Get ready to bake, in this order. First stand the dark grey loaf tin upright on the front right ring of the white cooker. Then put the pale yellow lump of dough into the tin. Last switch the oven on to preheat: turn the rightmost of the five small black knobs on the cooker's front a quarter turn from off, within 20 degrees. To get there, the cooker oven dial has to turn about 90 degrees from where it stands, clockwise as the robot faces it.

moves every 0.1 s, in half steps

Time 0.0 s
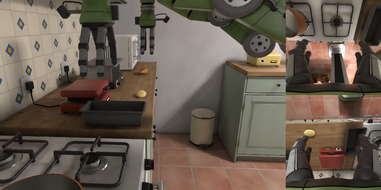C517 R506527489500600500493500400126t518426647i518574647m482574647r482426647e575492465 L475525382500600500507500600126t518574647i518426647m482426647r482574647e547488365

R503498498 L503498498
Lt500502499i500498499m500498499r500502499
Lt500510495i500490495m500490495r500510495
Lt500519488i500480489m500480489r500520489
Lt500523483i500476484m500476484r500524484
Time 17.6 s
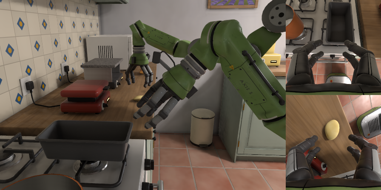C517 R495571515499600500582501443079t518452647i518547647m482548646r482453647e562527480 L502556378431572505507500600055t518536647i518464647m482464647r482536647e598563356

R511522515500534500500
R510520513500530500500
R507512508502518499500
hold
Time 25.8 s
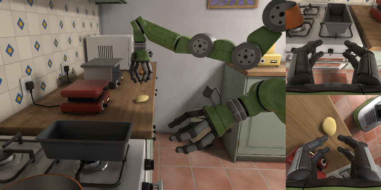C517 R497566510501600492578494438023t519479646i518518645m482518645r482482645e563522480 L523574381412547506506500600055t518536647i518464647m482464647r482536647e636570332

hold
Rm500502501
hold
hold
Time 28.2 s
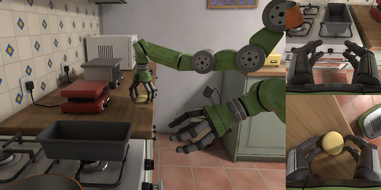C517 R499592515500600500580500440074t519455647i518545647m482545647r482455647e566538478 L523574381412547506506500600055t518536647i518464647m482464647r482536647e636570332

Rt500511500i500489500m500489500r500511500
Rt500512500i500488500m500488500r500512500
Rt500512500i500488500m500488500r500512500
Rt500512500i500488500m500488500r500512500
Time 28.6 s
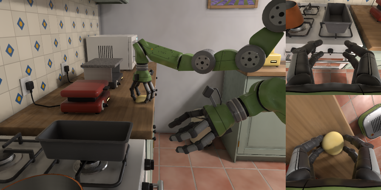C517 R499591515500600500580500440049t519469647i518534647m482533647r482467647e566538478 L523574381412547506506500600055t518536647i518464647m482464647r482536647e636570332

Rt500512500i500488500m500488500r500512500
Rt500501500i500498500m500498500r500501500
Rt500503498i500493498m500493498r500505498
Rt500505497i500490497m500490497r500508497
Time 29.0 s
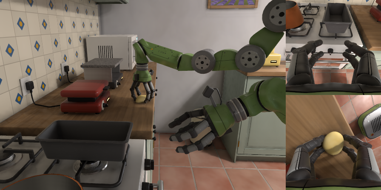C517 R499592515500600500580500440043t519472647i518531647m482532647r482469647e566538478 L523574381412547506506500600055t518536647i518464647m482464647r482536647e636570332

Ri500491498r500508498
hold
Rt500503500
Rt500504500i500494499m500494499r500506499
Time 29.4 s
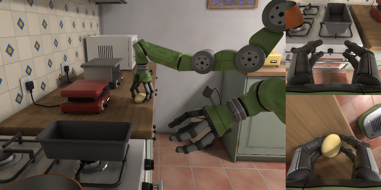C517 R499592515500600500580500440031t519477645i518524645m482525645r482474645e566539478 L523574381412547506506500600055t518536647i518464647m482464647r482536647e636570332

Rm500494499r500507499
Rt500504500i500495499
Rt500504499i500496499m500494499r500507499
Rt500503500i500496500
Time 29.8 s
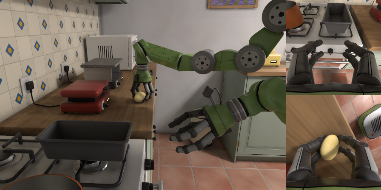C517 R499592515500600500580500440021t519482645i518519645m482521645r482480645e566539478 L523574381412547506506500600055t518536647i518464647m482464647r482536647e636570332

Rt500503500m500495500r500505500
Rt500503500i500497500m500495500
Ri500497499r500504499
Rt500503500i500496499m500495499r500505499
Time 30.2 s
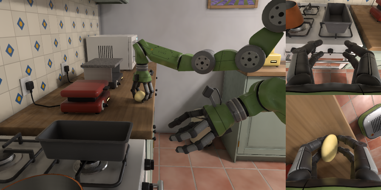C517 R499592515500600500580500440016t519485645i518516645m482517645r482483645e566539478 L523574381412547506506500600055t518536647i518464647m482464647r482536647e636570332

Rt500503500m500495499
Rt500503500i500497500r500504499
Rt500503500i500497500m500495499r500504499
Ri500497500r500504499
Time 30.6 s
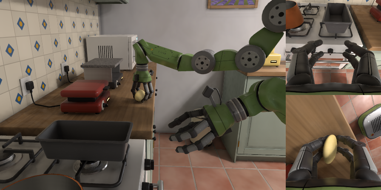C517 R499592515500600500580500440010t519488645i518513645m482515645r482485645e566539478 L523574381412547506506500600055t518536647i518464647m482464647r482536647e636570332

Rt500503499i500496499m500495499r500505499
Rr500505499
Ri500497499m500495499
Rt500502500
